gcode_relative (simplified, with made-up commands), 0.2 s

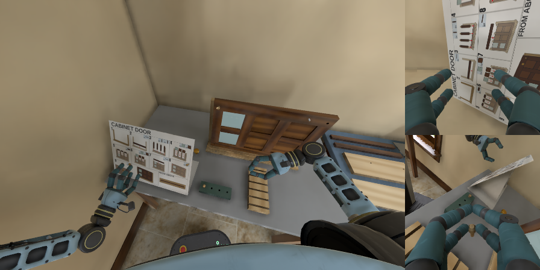R 341 -259 936, 6 88 -47, 89 17 43, 0, tips 19 -6 131, 19 7 130, -19 12 131, -19 -14 131. L 412 247 936, 92 -38 0, 0 0 -100, 66, tips 18 41 131, 19 -41 131, -19 -41 131, -19 41 131. Base. Camera 128 -12 1463, 63 -10 -77, -16 -99 0

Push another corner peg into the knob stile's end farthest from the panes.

T1 G91 G1 X4.4 Y-44.9 Z24.5 A-3.7 B-9.5 C0.6 S0.0
T2 G91 G1 X0.0 Y0.0 Z0.0 A0.0 B0.0 C0.0 S65.8
